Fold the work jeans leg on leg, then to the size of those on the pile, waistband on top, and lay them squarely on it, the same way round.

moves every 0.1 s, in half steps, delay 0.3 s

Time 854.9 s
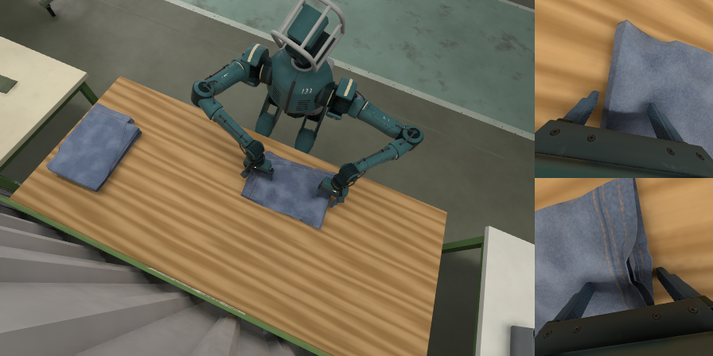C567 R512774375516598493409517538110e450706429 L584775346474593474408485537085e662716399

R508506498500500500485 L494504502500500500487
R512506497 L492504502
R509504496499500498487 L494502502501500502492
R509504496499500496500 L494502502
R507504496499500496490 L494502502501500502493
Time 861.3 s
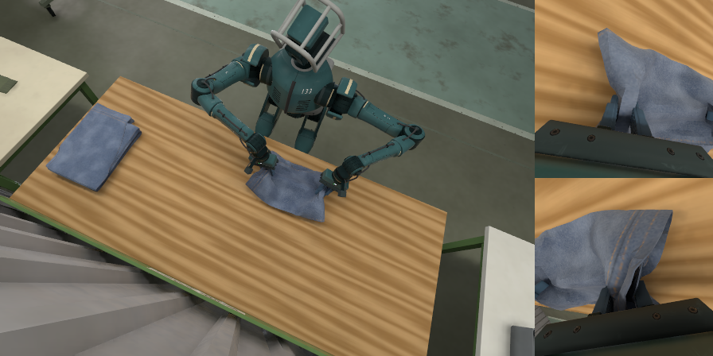C567 R522758371531594487413534536028e449703430 L577759349465591478411474537020e661712398

R498462501502500506500 L502462499498500492500
R498466501503500505500 L501466498498500492500
R498468501 L502470499496500493500
R498470501501500504500 L502472499497500495500
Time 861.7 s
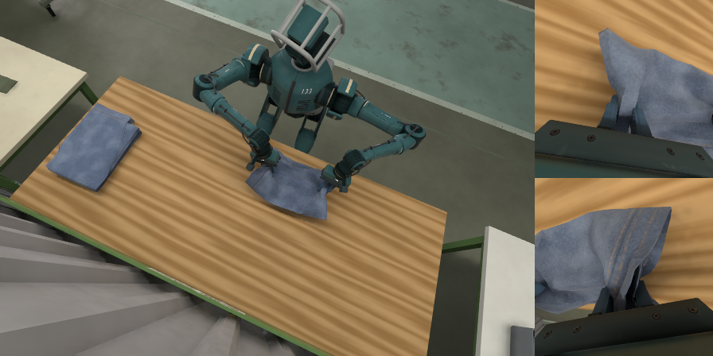C567 R522750371527596489412529536028e452698430 L577750349469592475409480537020e659709397

R498474501501500504500 L502476499
R498480501501500504500 L504480499499500496500
R496486501 L504484499
R496490501501500502490 L502488499499500496500
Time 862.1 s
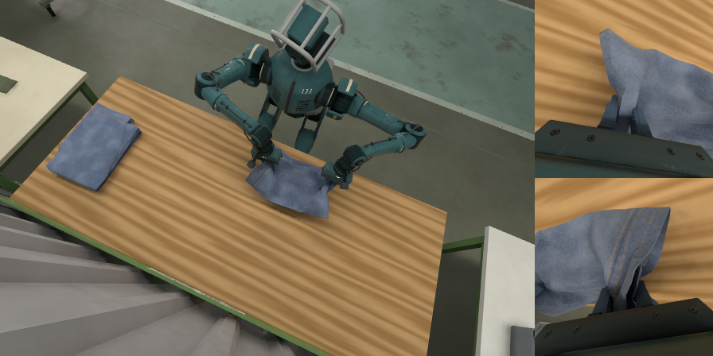C567 R522743371524597490411526537028e455695429 L577744349473593474409484538020e658707396

R496494499501500502490
R498496501501500502491
R498498501501500502493
R498500501500500500493
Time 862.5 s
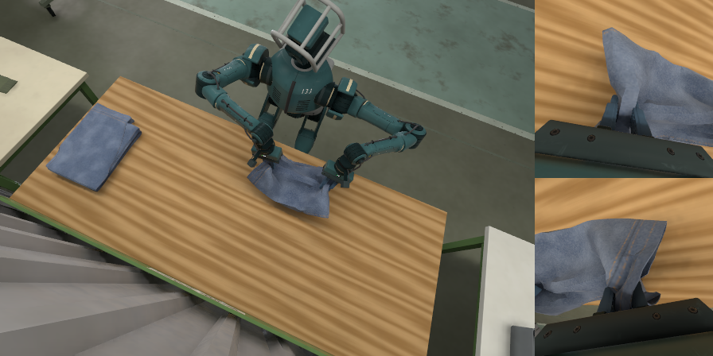C567 R522741371523597491410525537016e456693429 L577742349474593474409485538020e657705395

R496500501500500500493
R496500501501500502495
R496500501501500502495
hold
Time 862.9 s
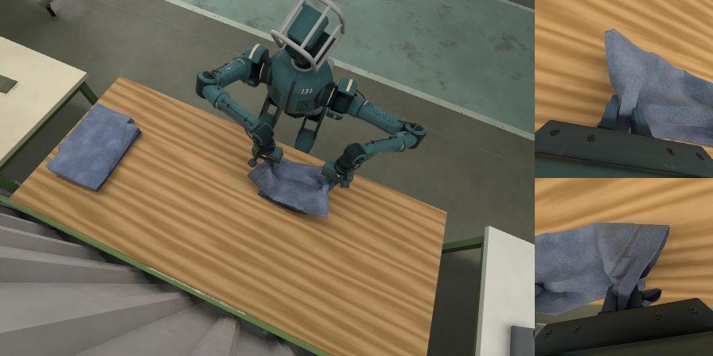C567 R522740371523597491410525537010e456693429 L577742349474593474409485538020e657705395

hold
hold
hold
hold
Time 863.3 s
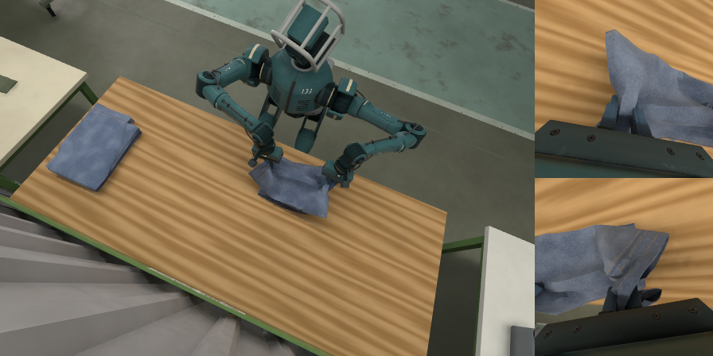C567 R522740371523597491410525536009e456693429 L577742349474593474409485538020e657705395

hold
hold
hold
hold
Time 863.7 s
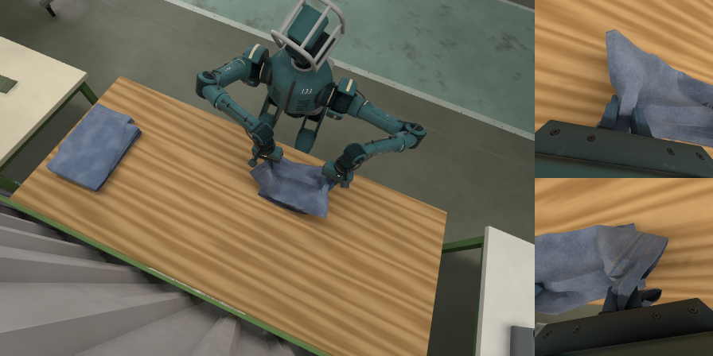C567 R522740371523597491410525536009e456693429 L577742349474593474409485538020e656705395

hold
hold
hold
hold
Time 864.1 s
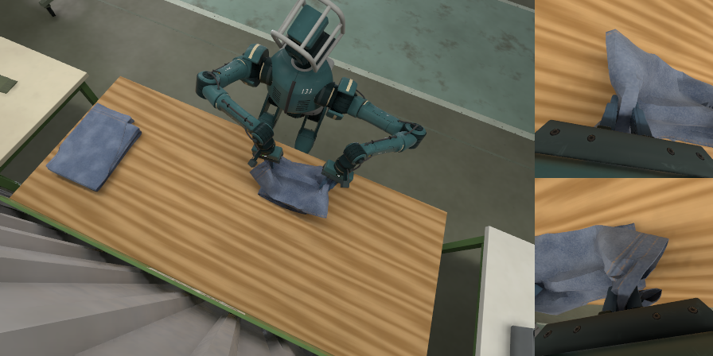C567 R522740371523597491410525536009e456693429 L577742349474593474409485538020e656705395

R498504499 L505502497
R501508498 L509508496
R505512497 L513514495500498500500
R507516496 L515518494
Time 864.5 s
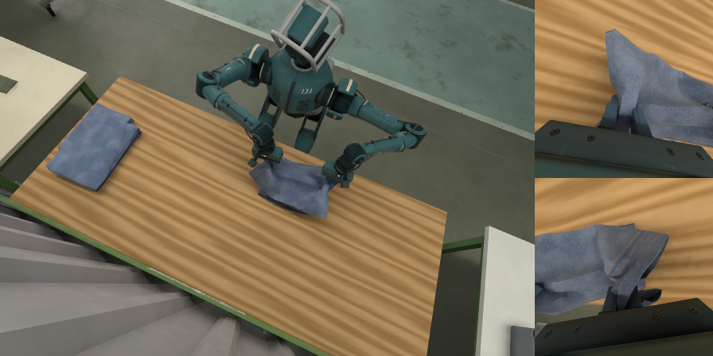C567 R522740371523597491410525536009e456693429 L577742349474593474409485538020e656705395

R509520496 L517520494501500502500
R509522496 L519524493
R511522495501500504500 L521528492501500502500
R513524495e516500492 L519530493501500504500
